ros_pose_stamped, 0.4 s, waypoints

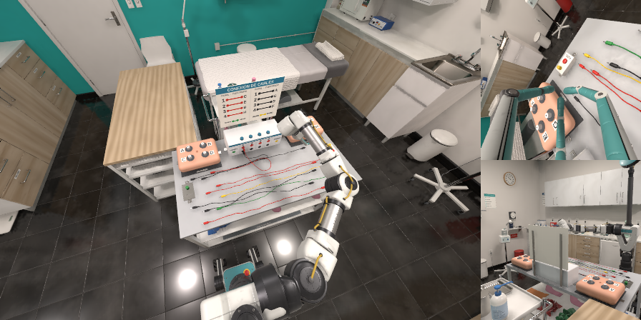R 672 -625 200, 10 -76 -65, -9 64 -76, 20, tips 0 -22 199, 12 6 199, -11 6 199. Base. Camera 152 -29 968, 53 -14 -84, -27 -96 0
pose: {position: {x: 0.6724, y: -0.6249, z: 0.2000}, orientation: {x: -0.059, y: 0.905, z: -0.420, w: 0.026}}
gripper: {position: 0.0197}
thumb: {thumb_x: 0.0000, thumb_y: -0.0224, thumb_z: 0.1993}
index: {index_x: 0.0116, index_y: 0.0064, index_z: 0.1994}
middle: {middle_x: -0.0115, middle_y: 0.0062, middle_z: 0.1993}
base: {forward: 0.0000, left: 0.0000, turn_left: 0.000}

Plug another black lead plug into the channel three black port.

pose: {position: {x: 0.7224, y: -0.6209, z: 0.0497}, orientation: {x: -0.043, y: 0.906, z: -0.420, w: 0.019}}
gripper: {position: 0.0196}
thumb: {thumb_x: 0.0000, thumb_y: -0.0226, thumb_z: 0.1993}
index: {index_x: 0.0115, index_y: 0.0062, index_z: 0.1993}
middle: {middle_x: -0.0112, middle_y: 0.0068, middle_z: 0.1991}
